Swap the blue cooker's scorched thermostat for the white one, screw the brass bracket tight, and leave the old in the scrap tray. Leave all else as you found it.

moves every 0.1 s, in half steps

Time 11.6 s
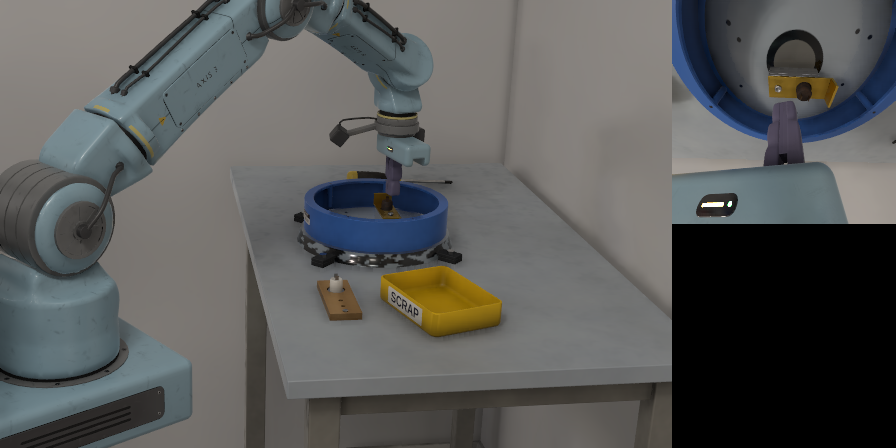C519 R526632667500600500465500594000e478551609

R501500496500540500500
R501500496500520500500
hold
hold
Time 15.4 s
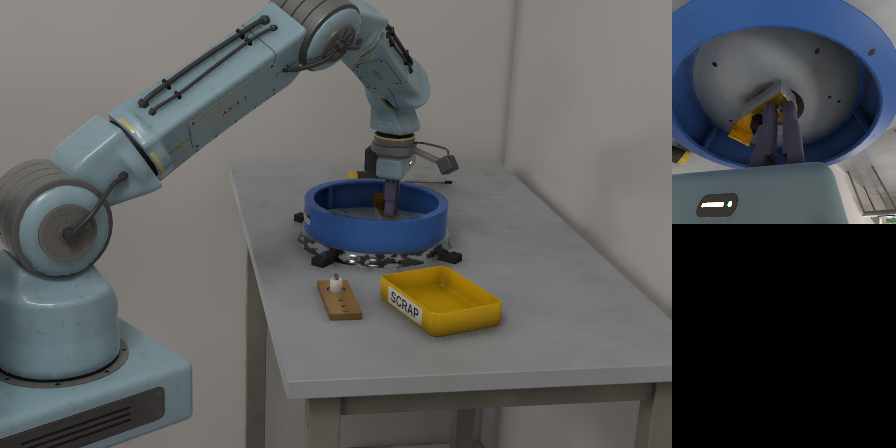C519 R525640664501600499484499401007e494557597

R502498500502406502500
R500498500502424502500
R500498500502462502500
hold
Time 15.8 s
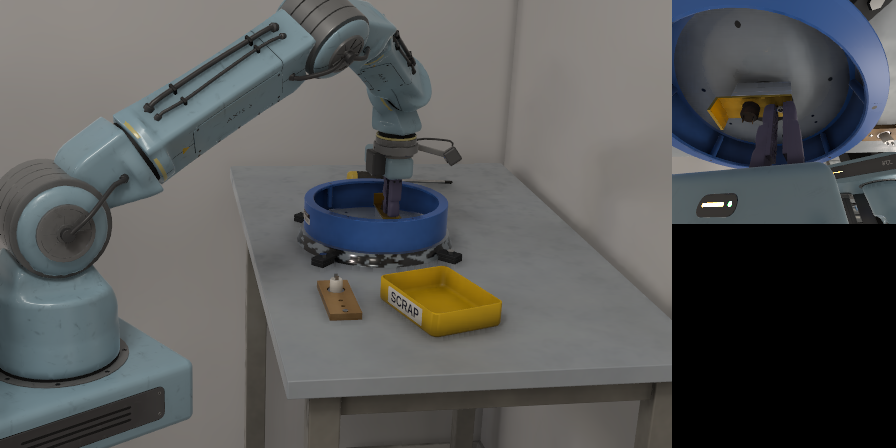C519 R526640664500600500536500407007e496558595

R498498500500500500500
R498498500500500500500
R498498498500506500510e505502497
R499498496500526500506
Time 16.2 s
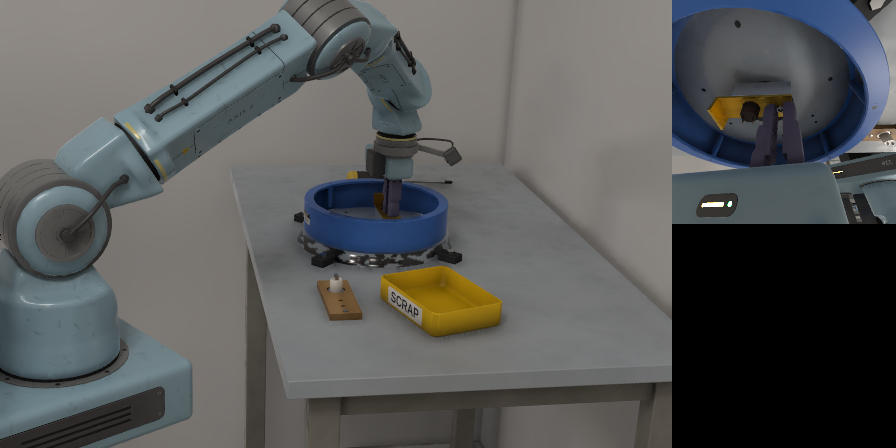C519 R526640664500600500532500405010e496558595

R497498493500550500500
R496500497498578500500
R496502499498596500500
R495502503500600500500
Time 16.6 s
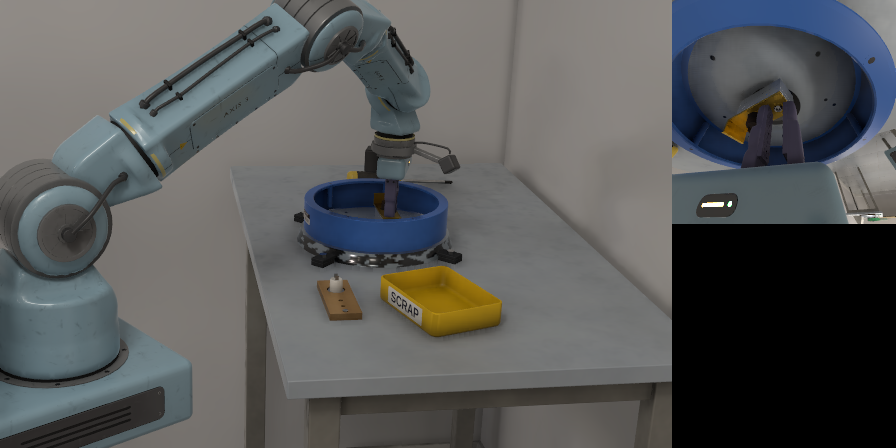C519 R525640664500600500473499404013e494556596

R496500501500604498500
R495500503498604498500
R495500505498608500500
R497500505498608500500
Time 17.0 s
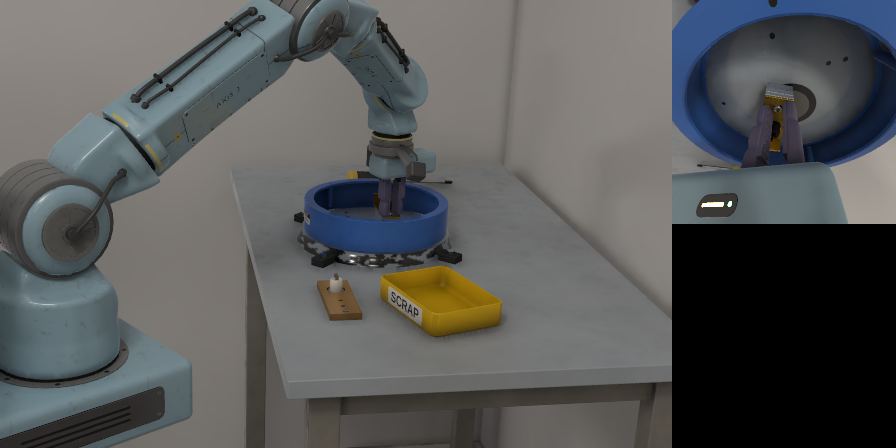C519 R524640665500600500412500452013e490554600

R497498504498606498500e482494517
R499498506498606498500
R501502506498610500500
R501502506498612500500
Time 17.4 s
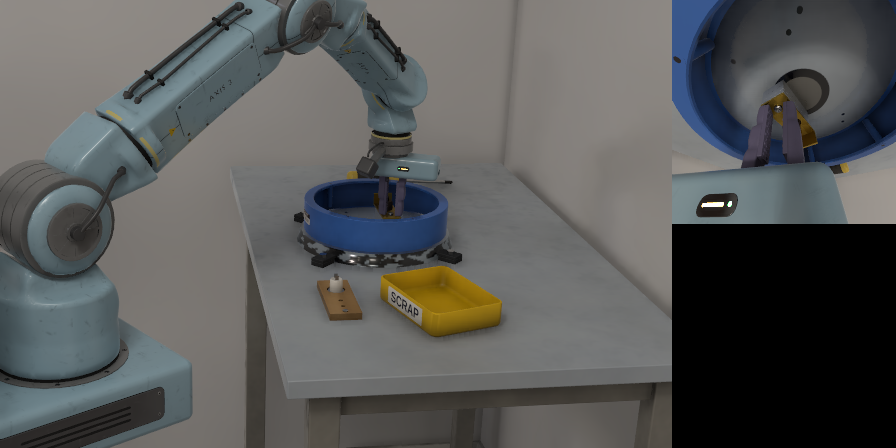C519 R524640666500600500405500531013e486553604

R503500507498612498500
R503500505498612498500
R505500505498614498500
R507500504500614498500
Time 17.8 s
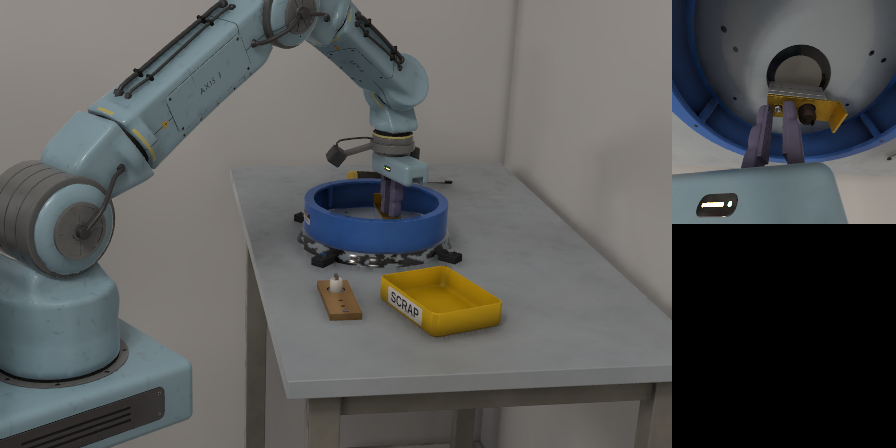C519 R525640667500600500461501592013e480553609

R506500501500614500500
R506500499498616500500
R506500499498618500500
R507502497498618498500
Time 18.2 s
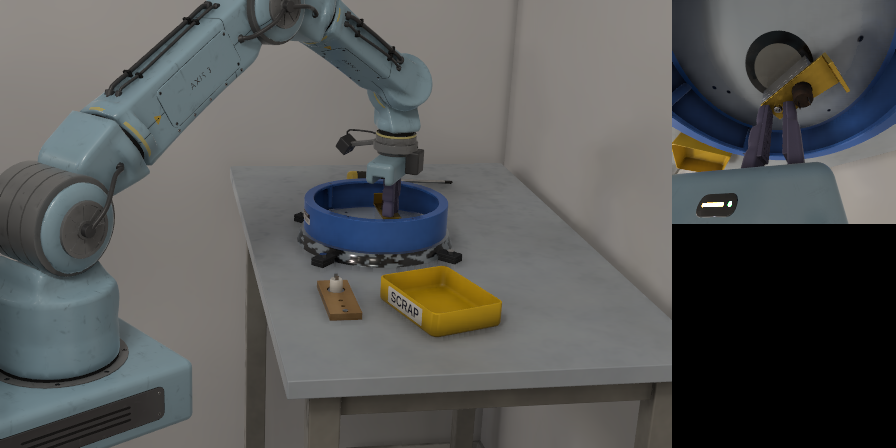C519 R526640667500600500546500589013e475554614

R507500495498618498500
R503500496500618498500e480502517
R503500495500618498500
R504500493500618500500
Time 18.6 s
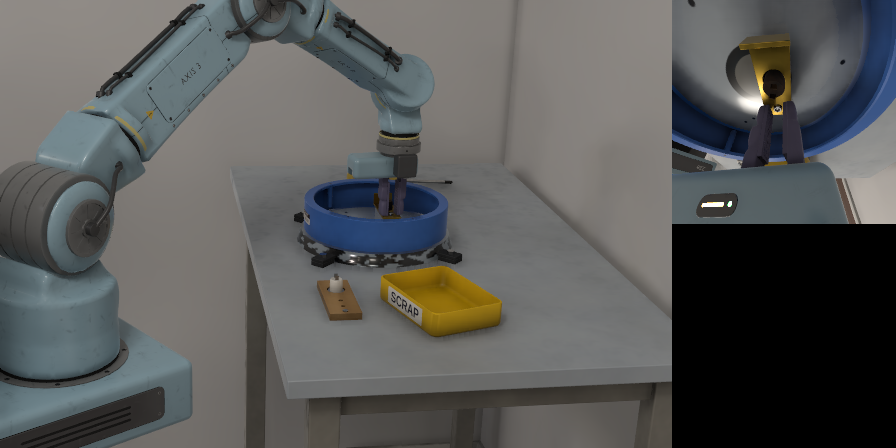C519 R527640666500600500598500520013e471555619

R499500494498618500500
R500500492498616498500
R497500495500608498500
R496500497500592498500
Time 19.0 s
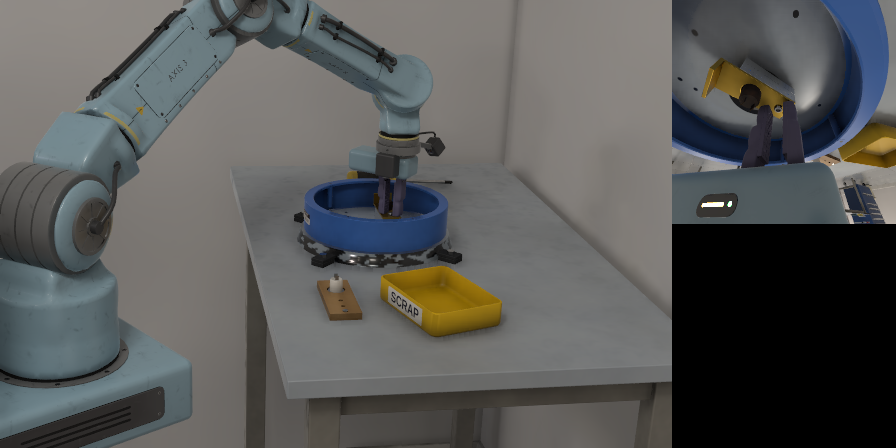C519 R527640665500600500581500441013e465557624

R496500497500556500500
R498500500500518500500
hold
hold
hold
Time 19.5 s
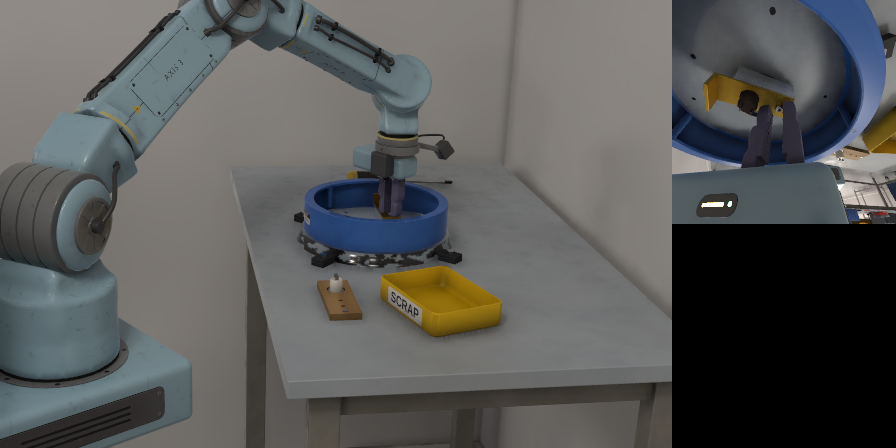C519 R526640664500600500570500429013e463558625

hold
R500500500500500500487
hold
hold
hold
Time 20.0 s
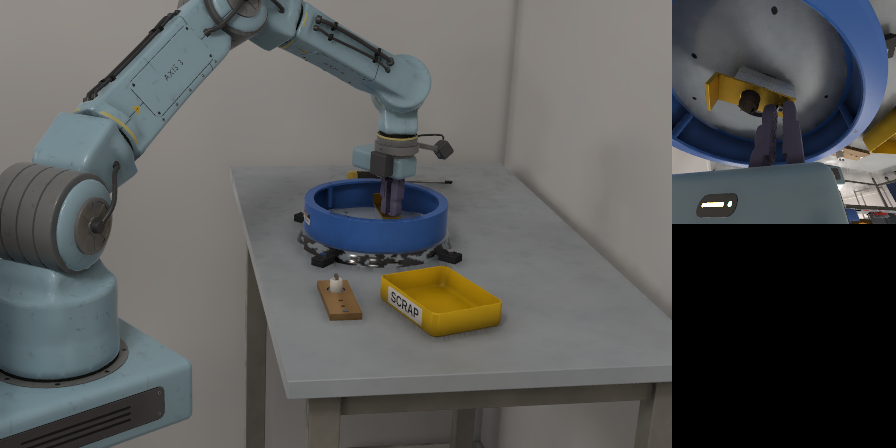C519 R526640665500600500570500429008e462558625

hold
hold
R502500498500490500500
R502500498500470500500
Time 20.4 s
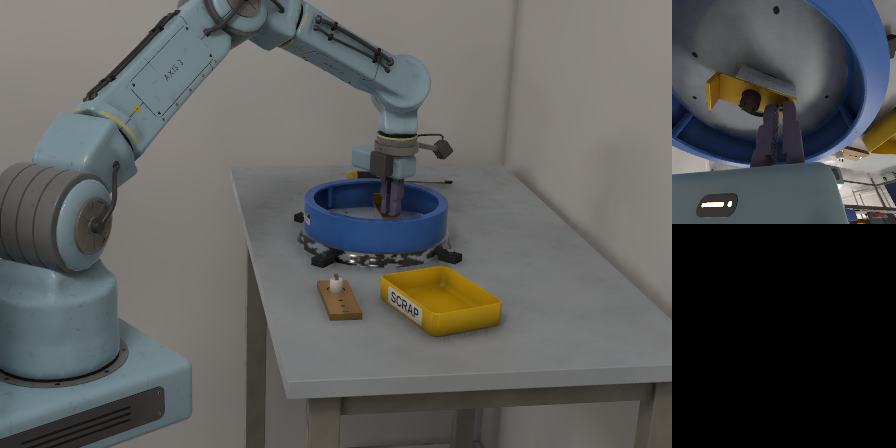C519 R526640665500600500573500431006e463558625

R502500500500442500500
R502502500500408500500
R502502502500388502500
R502502502500384502500
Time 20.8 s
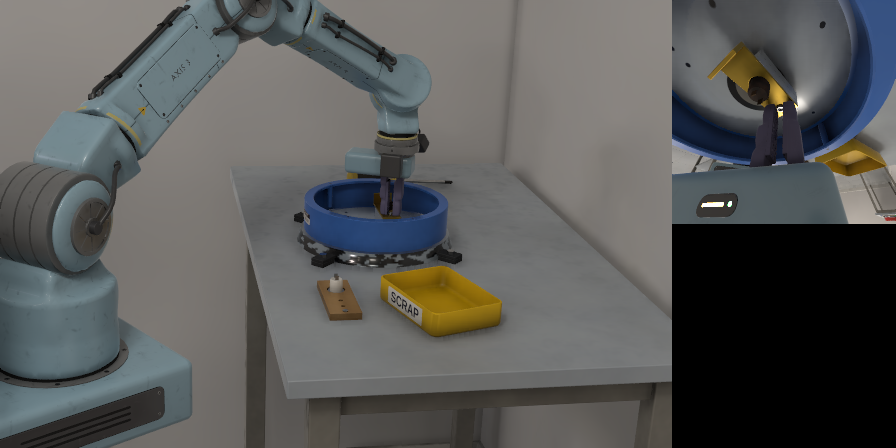C519 R526640665500600500599500485007e467556622

R500502502500380502500
R499502504500382502500
R497502504500382502500
R498502502502382502500
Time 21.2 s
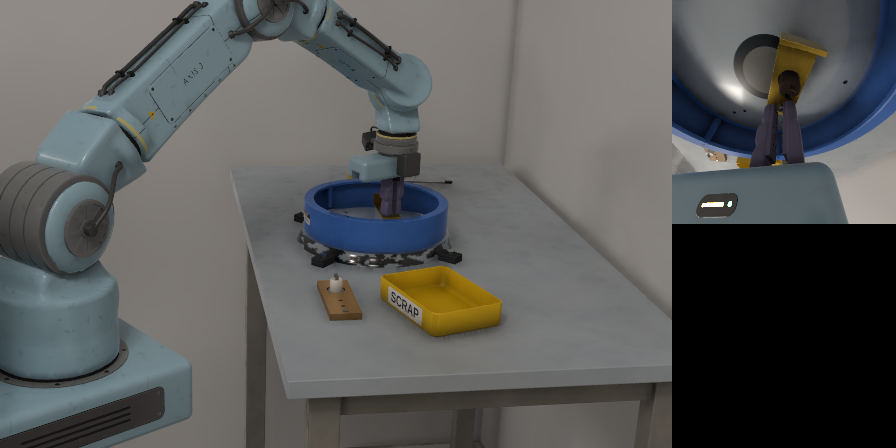C519 R526640666500600500580500560007e472554617

R498502502502382502500
R496502501500382502500
R496502501500384500500
R496502499500386502500
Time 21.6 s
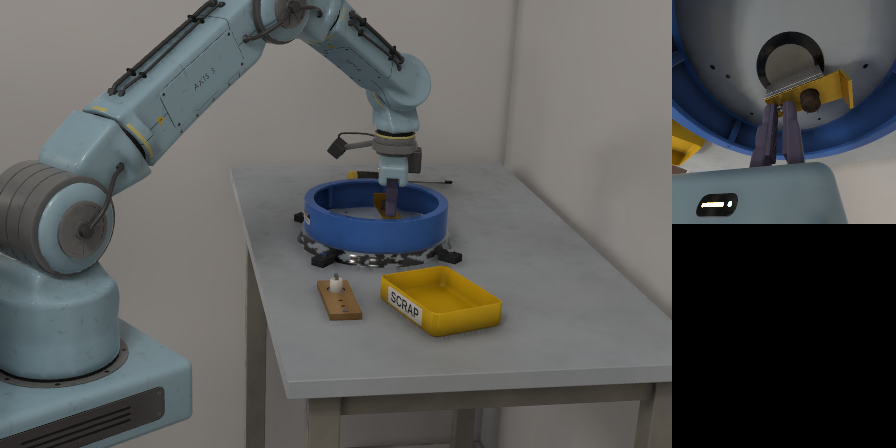C519 R525640666500600500505500600007e478553612

R496502499502386502500
R496502499502388502500
R496502497502388500500
R498502498502390500500e528502473
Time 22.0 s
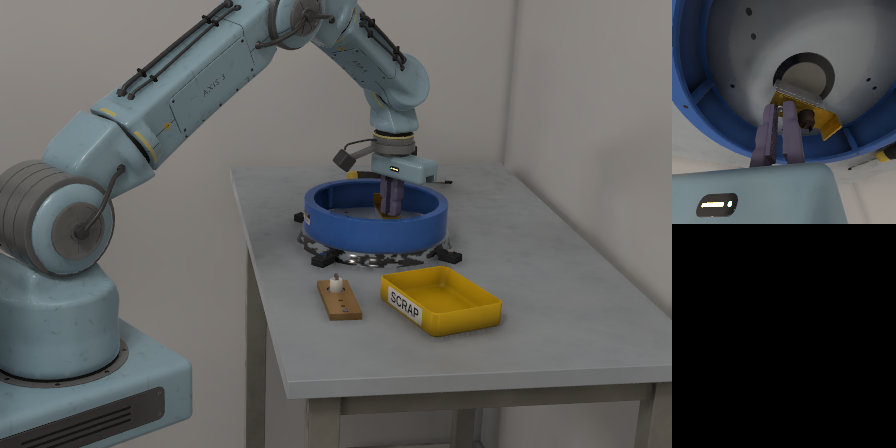C519 R525640666500600500421500561007e483553607

R498500498502388502500
R498500498502390502500
R498500498502392500500
R500500498502392500500
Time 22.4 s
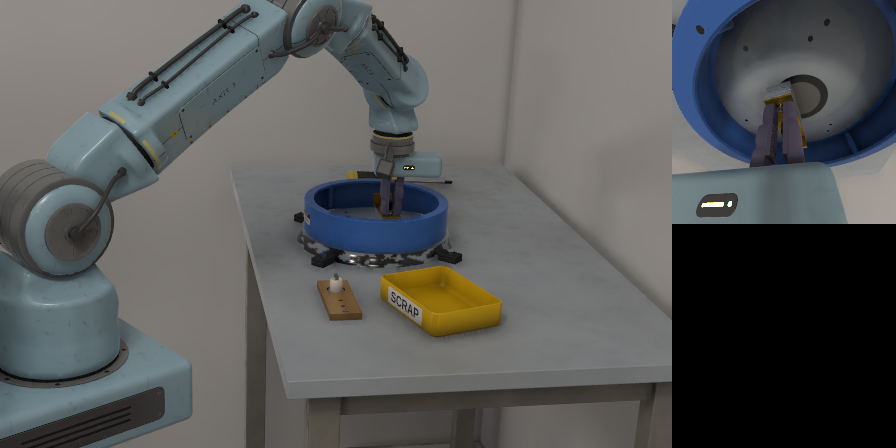C519 R525640665500600499402500483007e488554602

R500500498502394502500
R500500498502394502500
R502500498502394502500
R502500498502394502500
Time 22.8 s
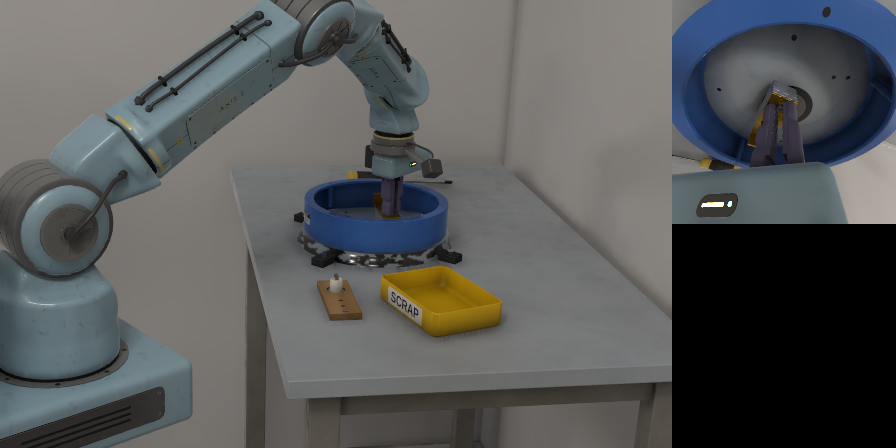C519 R525640665500600499444500417007e492555598

R502500498502396502500
R502500500502400502500
R502500500502402502500
R502500500502418502500
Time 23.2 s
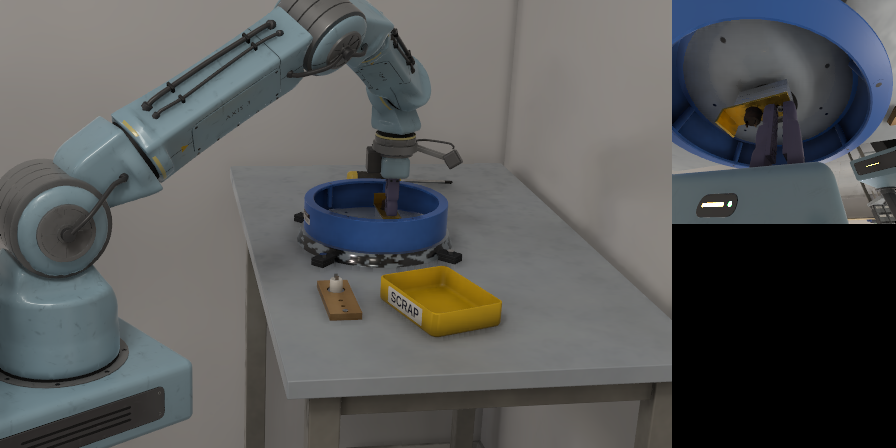C519 R526640664500600500518500402007e496558596

R500500500500458500500
R500500500500488500500
hold
hold
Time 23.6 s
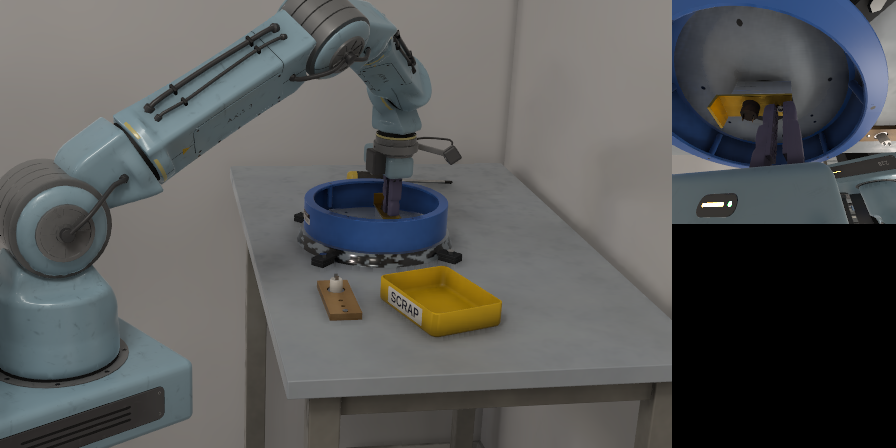C519 R526640664500600500537499407007e496558595

R498500498500522500510
R499500496500544500506
R497500495500570500500e496492501
R496500497500592500500
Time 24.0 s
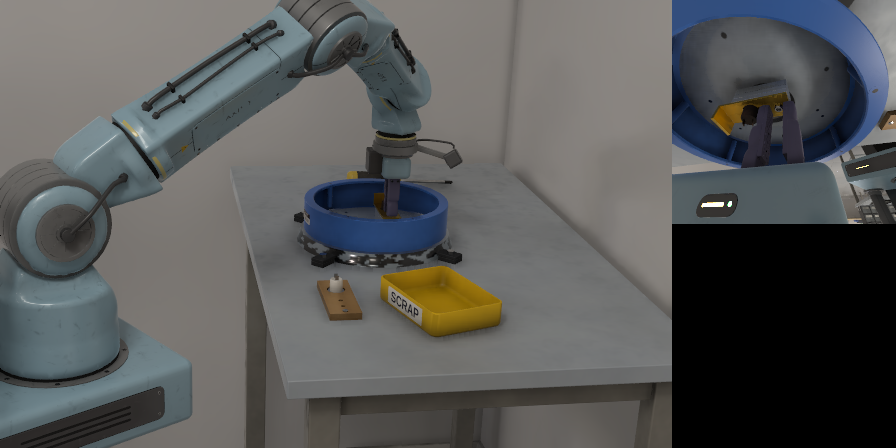C519 R525640664500600500507500400013e495557595

R494500501498602500500
R493500503498602500500
R495500503498604498500
R495500503498606498500
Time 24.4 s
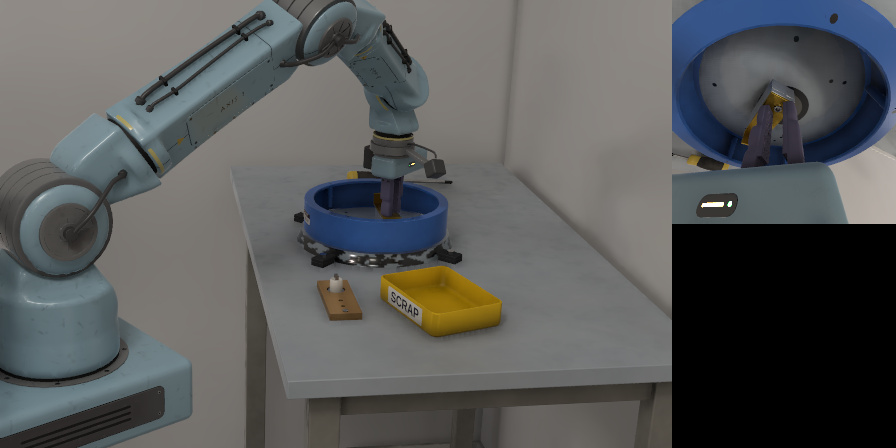C519 R524640664500600500435500424013e492555599

R495500505498608498500
R499500506500608498500
R499500506500606500500
R501500506498610500500e484500517
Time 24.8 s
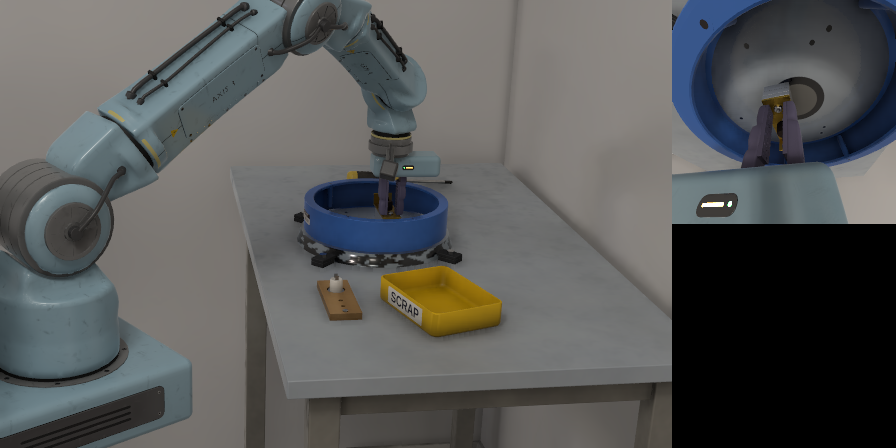C519 R524640665500600500400500494013e487553603

R501500506498610500500
R503500507498612498500
R503500505498612498500
R503502505498612500500
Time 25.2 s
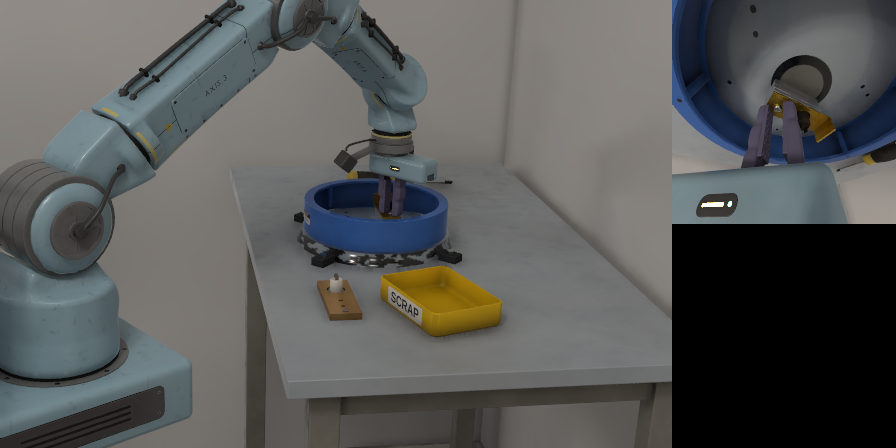C519 R524640667500600500429500570013e482553607

R505500503500614500500
R507500504498616498500
R508500502498616498500
R506502499498616500500
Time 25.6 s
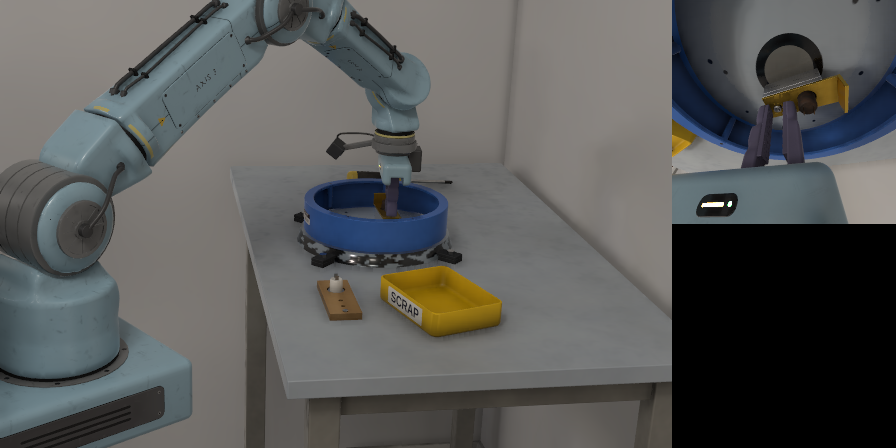C519 R525640667500600500496500600013e477553613

R507500497500618500500
R505500495500618498500
R505500495498618498500
R503500495498618500500
